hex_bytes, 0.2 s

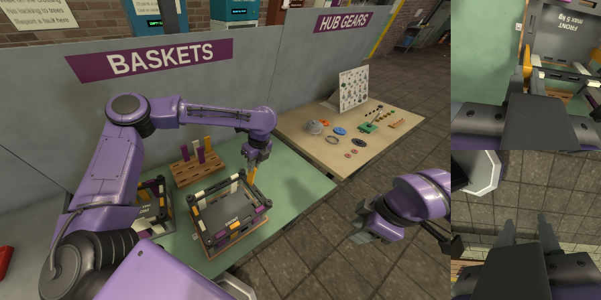R 369 458 136, 0 100 0, 66 0 75, 38. L 106 451 362, 0 100 0, -86 0 -51, 13. Base. Camera 1509, 0 71 71, 100 0 0

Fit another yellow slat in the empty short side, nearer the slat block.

8008008008008008009897FB811A0980B80A7FDFFF800800800
